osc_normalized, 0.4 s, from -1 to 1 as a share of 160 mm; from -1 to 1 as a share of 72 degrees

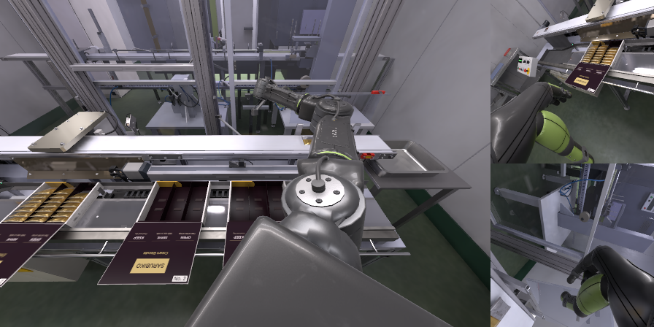R 294 -812 258, -73 -46 -50, 57 -82 -8, 8, tips 15 27 123, 16 56 123, 6 43 67, -9 40 60, -21 40 54. L 450 252 360, 0 0 -100, -100 0 0, 96, tips 15 12 123, 21 -106 124, 4 -106 125, -13 -107 122, -28 -104 102. Base. Head -56 45. Camera 67 -69 622, 40 -58 -71, -83 -56 0

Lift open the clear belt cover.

[0.053, -0.008, -0.012, 0.011, 0.007, -0.003, 0.25, -0.003, -0.122, 0.010, -0.006, 0.164, 0.021, 0.000, 0.000, 0.047, 0.000, -0.001, 0.042, -0.002, -0.007, 0.036, -0.001, 0.002, 0.000, 0.000, 0.000, 0.000, -1.00, 0.000, 0.000, 0.000, 0.000, 0.000, 0.000, 0.000, 0.000, 0.000, 0.000, 0.000, 0.000, 0.000, 0.000, 0.000, 0.000, 0.000, 0.000, 0.000, 0.000]
